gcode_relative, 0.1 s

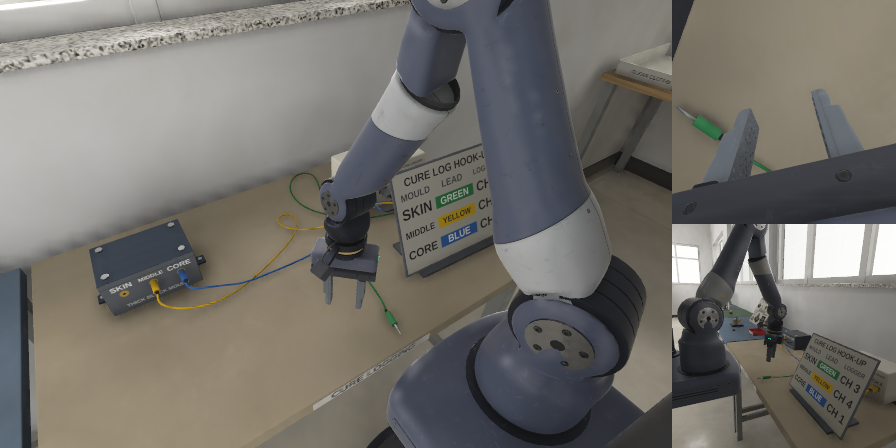R 354 115 65, -8 8 -99, 68 73 0, 46. Base. Camera -18 364 645, 64 -40 -66, -53 -85 -1

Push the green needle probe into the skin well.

G91 G1 X-11.0 Y-15.3 Z-1.8 A-0.1 B-0.3 C6.7 S45.8
